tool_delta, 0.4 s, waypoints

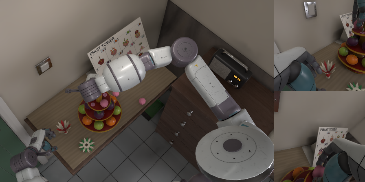R -115 1303 689, -1 100 -1, 14 2 99, 32, tips 21 33 153, 30 84 154, 6 85 154. L -300 1403 445, 40 91 15, 34 0 -94, 43, tips 22 -27 153, 30 -90 154, 6 -90 154. Base. Camera 1577, 8 88 47, 100 -9 0

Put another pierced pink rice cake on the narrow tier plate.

R500500503500500500485t501515497i500491498m501494498 L500500500500500500501t500500500 B500500500
